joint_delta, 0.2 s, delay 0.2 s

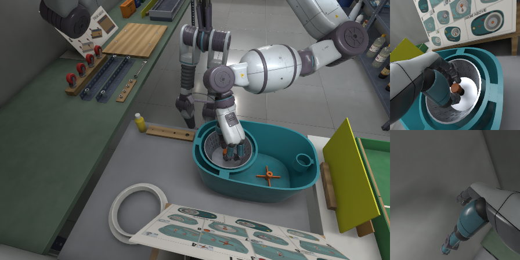R joints 74 14 -27 119 10 -102 99, 727 -32 779, 68 60 -43, 70 -71 11, 119, tips 21 -14 152, 30 130 154, 6 130 155. L joints 39 54 -52 118 17 -98 99, 567 326 138, 0 1 -100, -65 -76 -1, 26, tips 17 -34 153, 38 -79 154, 9 -83 154. Torso joints 552. Camera 973 385 749, -57 -26 -78, -38 92 -2

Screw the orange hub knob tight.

Rt500500500 L500500500500500500500488t512492499i488499499m494513499
